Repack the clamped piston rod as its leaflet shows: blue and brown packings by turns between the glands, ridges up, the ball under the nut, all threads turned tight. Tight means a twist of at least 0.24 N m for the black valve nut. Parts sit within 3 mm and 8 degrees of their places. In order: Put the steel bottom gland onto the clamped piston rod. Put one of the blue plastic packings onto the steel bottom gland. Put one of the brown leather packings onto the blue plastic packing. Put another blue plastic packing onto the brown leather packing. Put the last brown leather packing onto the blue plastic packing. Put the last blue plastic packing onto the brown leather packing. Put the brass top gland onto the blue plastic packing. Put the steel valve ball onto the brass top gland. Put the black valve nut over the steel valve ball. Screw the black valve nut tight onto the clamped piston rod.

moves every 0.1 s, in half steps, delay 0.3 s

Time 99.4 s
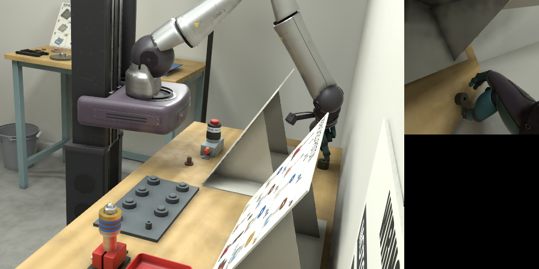C519 R599621570535594504493499600056t515511624i524582625m506582625r490540566l478539559e536500550

R498498499
R501506498t500505500i500495500m500495500
R503520497
R505534498t500505500i500495500m500495500
R505538498t500504500i500495500m500495500
R503534499t500504500i500496500m500495500
R501524498t500504500i500496500m500495500
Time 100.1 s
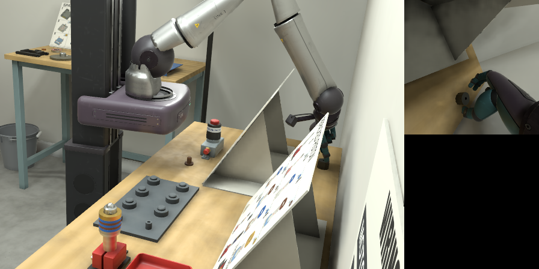C519 R599622570535594504493499600048t515515624i524578625m506578625r490540566l478539559e537501550

Rt500504500i500496500m500495500
Rt500504500i500496500m500495500
Rt500504500i500496500m500495500
R498500499t500504500i500496500m500495500
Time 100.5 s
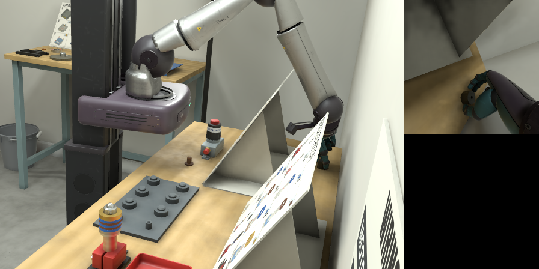C519 R600628570535594504493499600038t515520624i524573625m506572625r490540566l478539559e540505549

Rt500499500i500496500m500495500
Ri500496500m501500500
Rt500503499i500499500m500498499
Rt501513498i500498499m500496498r500500498l500500499
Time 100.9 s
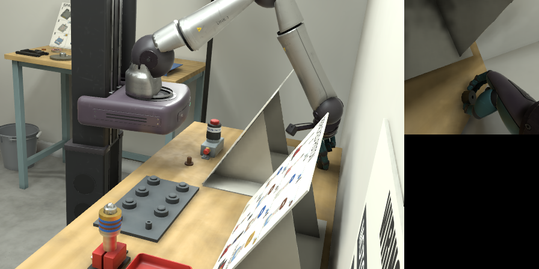C519 R600628570535594504493499600031t515522624i524569625m506568626r490540566l478539559e540505548

Rt501520495i499495498m499492497r500500497l501500497
Rt501522495i499492498m499490497
Rt501520495i499491498m500490496r500500497l501501497
R498486499t501519495r500500497l501501497
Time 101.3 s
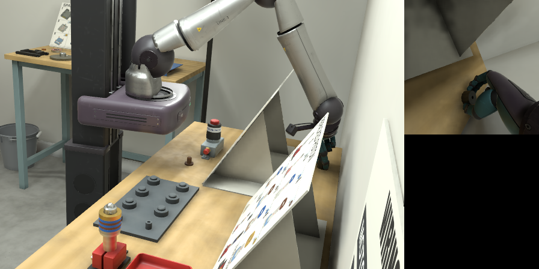C519 R600628570535594504493499600029t516523624i524567625m506567625r490540565l478539559e540506548

R498470499m500489496
R496442500r500500497l500500498e473464516
R491418500
R491396500r500500497l500500498
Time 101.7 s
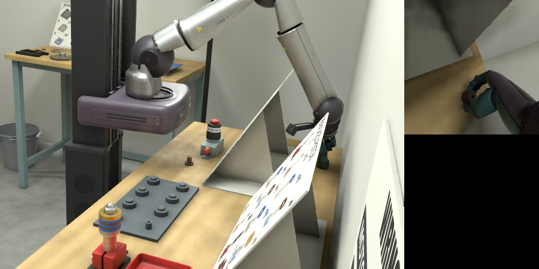C519 R600628570535594504493499600027t515525624i524567625m507567625r490540562l479540555e540505548

R494382499
R494376499
R496374498m500490496r499501499l500501499e436440522
R496372498e436444522
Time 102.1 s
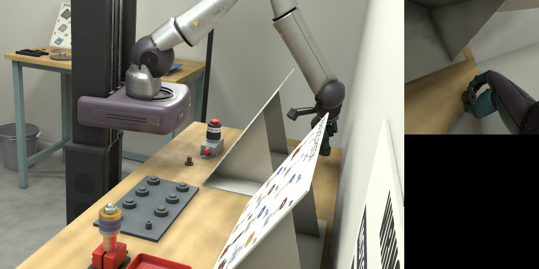C519 R600615570535594504493499600027t515525624i524567625m506566625r491540559l479540553e534498551

R498372499
R498370499r500501499l500501499
R496372498
R496372498
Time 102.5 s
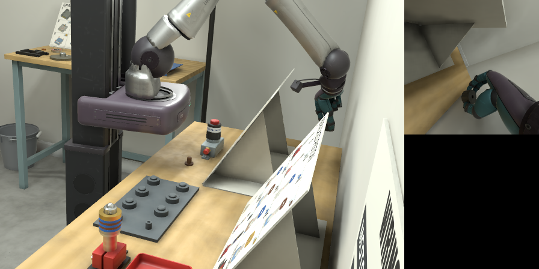C519 R599595570535594504493499600027t515525624i524567625m506567625r490541557l479541552e524488554

R496374498r500502499
R495380496
R494390495
R491410491
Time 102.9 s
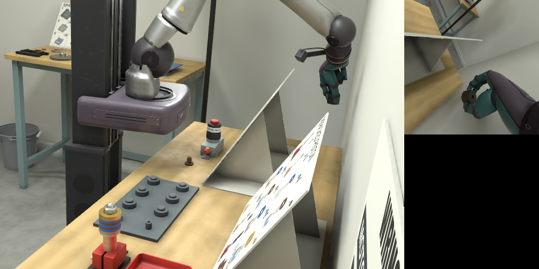C519 R599575570535594504493499600027t515525624i524567625m506567625r490541557l478542551e514481555

R490430489
R490454489e483492508
R492474492e490496507
R495488498
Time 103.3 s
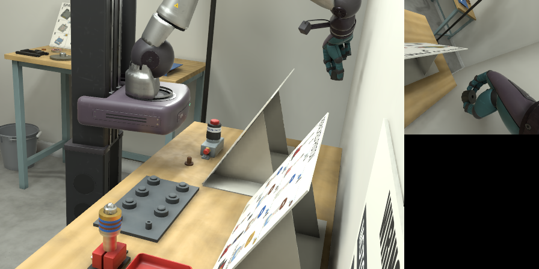C519 R598558570535594504493499600027t515525624i524567625m506567625r490543556l478542551e506477556

hold
hold
hold
R487494479500504500500
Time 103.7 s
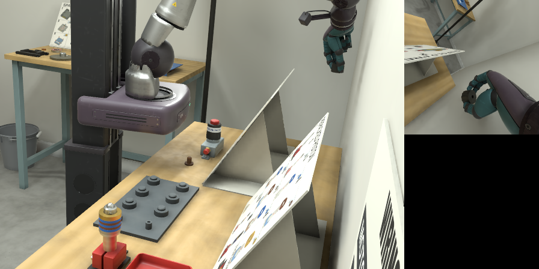C519 R598554569535594504493499600027t515525624i524567625m506567625r490543556l478542551e504476556

R477492457500508500500
R463488426500514500500
R448488405500520500500
R438486387500524500500
R432486378500528500500
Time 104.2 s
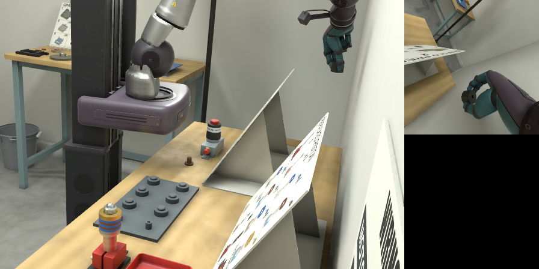C519 R597554567535594503494499600027t515525624i524567625m506567625r490543556l478542551e503475556

R427486373500532500500
R424486375500534500500
R422488376500536500500
R419488377500538500500
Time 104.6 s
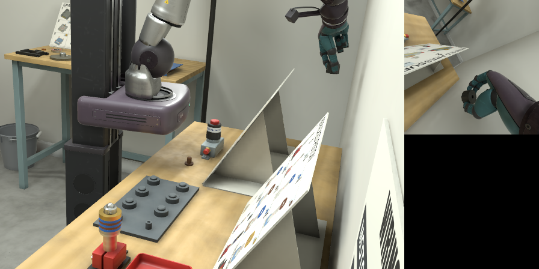C519 R588552550535594499506499600027t515525624i524567625m506567625r490543556l478542551e495473553

R417490378502540501500
R416490379502540501500t502519495i498490497
R413492380502542501500
R412492382500542500500
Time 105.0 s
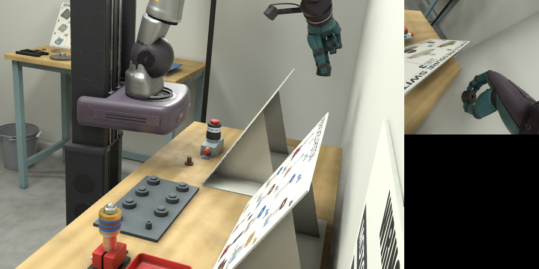C519 R576550530535594492526499597027t515525624i524567625m506567625r490543556l478542551e487470552

R409494385499544502500
R408496387499544502500
R405498388499544502500
R405500388500544500500
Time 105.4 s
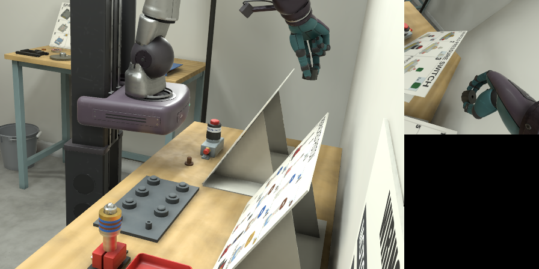C519 R563549510532594486547497588027t516525624i524567625m506566625r490543556l478542551e481469552

R402502391500544500500
R401504393500546500500
R398506395500544500500
R397508397500544500500
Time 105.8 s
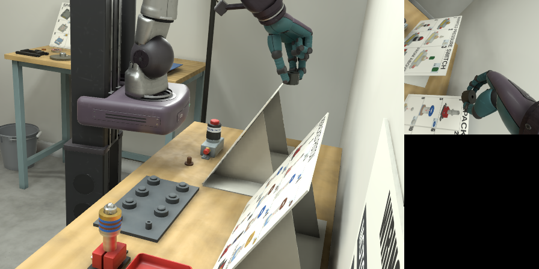C519 R548548492527594479567498574027t516525624i524567625m506566625r490543556l478542551e478469551

R393510400500544500500e525506474
R393514402501544503500e530508467
R389518405501542503500
R388522407499540502500
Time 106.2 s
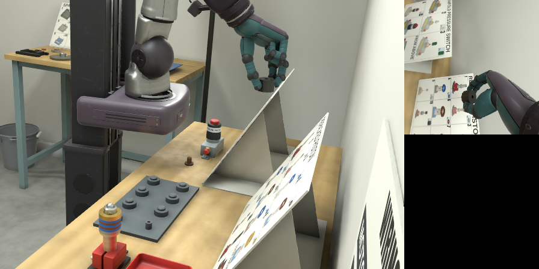C519 R532549475522594473583497556027t516525624i524567625m506566625r490543556l478542551e479469549

R387526410499540502500
R384530416499538502500
R384536420500536500500
R382542426500534500500
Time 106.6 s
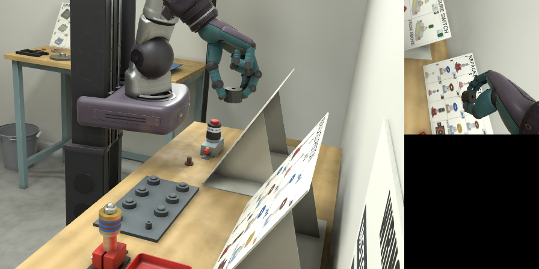C519 R515552459514594470594497535027t516525624i524567625m506566625r490543556l478542551e484471543

R382550430500532500500
R384560435499530502500
R387572443499526502500
R392582452499520502500e496548402
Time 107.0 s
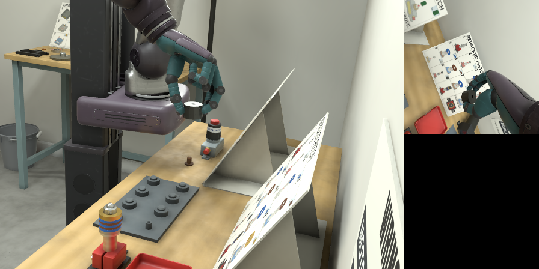C519 R497558445507594468599497515027t516525624i524567625m506566625r490543556l478542551e487474532

R403594461e490554399
R418602472e486558404
R440602482
R458592490
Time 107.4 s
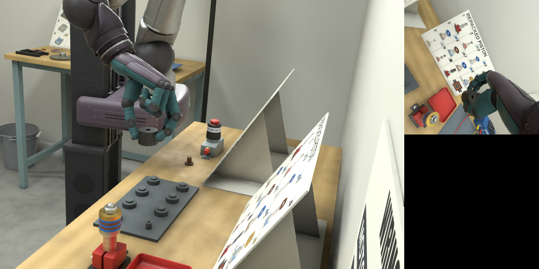C519 R478568435502594467600498500027t516525624i524567625m506566625r490543556l478542551e488480517

R477574498
R488554501t500519495i499491498m500491497
R495534502
hold
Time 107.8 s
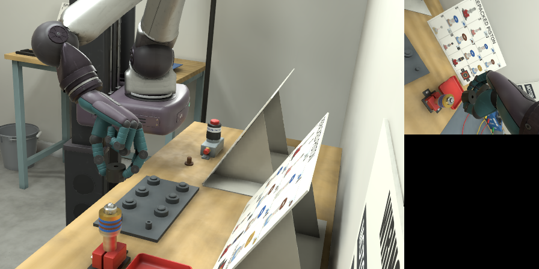C519 R467585431501595467600498498027t516525624i524567625m506566625r490543556l478542551e485489503

R499506502
hold
hold
hold
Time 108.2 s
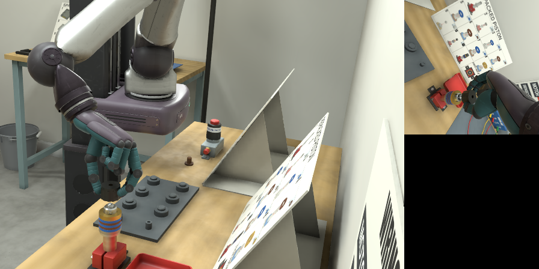C519 R466592431501594467600498498027t515525624i524567625m507567625r490543556l478542551e484492499

hold
R500498504
R501498507
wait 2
R501498503
hold
